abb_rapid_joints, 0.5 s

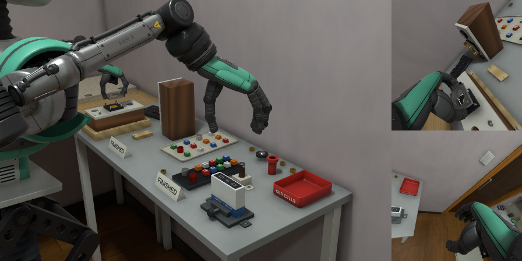R joints 84 138 -53 139 90 -75 47, 261 -479 343, 1 -1 -100, 77 -63 1, 60, tips 15 9 124, 21 84 125, 4 84 125, -12 85 122, -27 87 109. L joints 71 75 -71 98 69 -51 12, 550 391 141, 1 13 -99, -98 22 2, 53, tips 15 -11 125, 24 -79 125, 6 -79 126, -10 -42 56, -22 -42 50. Torso joints 262. Base. Camera -293 -982 645, 62 68 -39, 73 -68 -3
T_ROB_R: MoveAbsJ [83.6,137.6,-53.2,139.1,90.2,-74.6,47.4], vmax, fine, tool0;
T_ROB_R: g_MoveTo 59.9;
T_ROB_R: Set_thumb [15.1,9.4,124.2];
T_ROB_R: Set_index [21.0,84.2,125.4];
T_ROB_R: Set_middle [4.1,84.4,125.3];
T_ROB_R: Set_ring [-12.4,85.1,121.7];
T_ROB_R: Set_little [-27.4,86.5,109.4];
T_ROB_L: MoveAbsJ [70.7,75.5,-70.8,98.1,68.6,-51.3,12.2], vmax, fine, tool0;
T_ROB_L: g_MoveTo 52.9;
T_ROB_L: Set_thumb [15.4,-11.4,124.7];
T_ROB_L: Set_index [24.0,-79.5,125.5];
T_ROB_L: Set_middle [6.1,-79.1,125.7];
T_ROB_L: Set_ring [-10.3,-42.3,56.0];
T_ROB_L: Set_little [-21.7,-42.1,50.5];
Set_torso [262.2];
Set_base [0.0,0.0,0.0];

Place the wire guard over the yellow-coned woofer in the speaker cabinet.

T_ROB_R: g_MoveTo 60.5;
T_ROB_R: Set_thumb [15.2,8.8,124.4];
T_ROB_R: Set_index [21.0,84.6,125.5];
T_ROB_R: Set_middle [4.1,84.7,125.3];
T_ROB_R: Set_ring [-12.4,84.9,121.7];
T_ROB_R: Set_little [-27.4,86.6,109.4];
T_ROB_L: MoveAbsJ [69.1,75.7,-71.6,98.1,64.9,-49.9,16.9], vmax, fine, tool0;
T_ROB_L: g_MoveTo 38.4;
T_ROB_L: Set_thumb [16.1,-28.9,122.7];
T_ROB_L: Set_index [22.7,-70.7,124.6];
T_ROB_L: Set_middle [6.0,-69.2,123.5];
T_ROB_L: Set_ring [-10.1,-42.1,56.3];
T_ROB_L: Set_little [-21.2,-41.6,51.2];
